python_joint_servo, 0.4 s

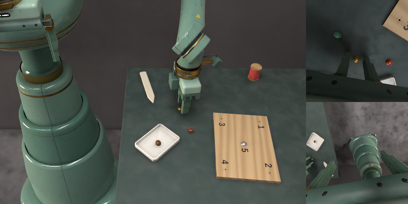R joints 78 5 -92 111 113 -112 142, 282 47 287, 0 0 -100, 0 -100 0, 110. L joints -25 45 -7 103 62 -81 128, 209 406 21, -1 -2 -100, 100 1 -1, 31. Torso joints 508. Camera 824 217 671, -70 11 -71, 16 99 0
right.servo_j([1.355, 0.082, -1.609, 1.932, 1.964, -1.956, 2.487])
right.gripper.move(0.110)
left.servo_j([-0.440, 0.780, -0.116, 1.796, 1.088, -1.421, 2.235])
left.gripper.move(0.031)
torso.move(0.508)

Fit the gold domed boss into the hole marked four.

left.servo_j([-0.430, 0.767, -0.121, 1.778, 1.068, -1.416, 2.244])
